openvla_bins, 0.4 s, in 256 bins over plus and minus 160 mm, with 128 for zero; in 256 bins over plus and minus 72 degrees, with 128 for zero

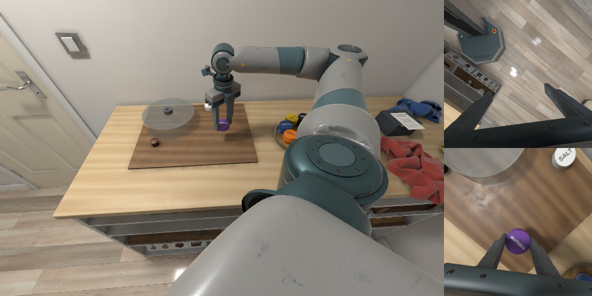R 4 -100 710, 0 66 75, 79 -46 41, 56. L -521 346 94, 0 66 75, -64 58 -51, 128. Base. Head -51 49. Camera 573, 0 -66 -75

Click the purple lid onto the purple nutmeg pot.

203 113 138 128 128 128 92 128 128 128 128 128 128 255 128 128 128 128 128
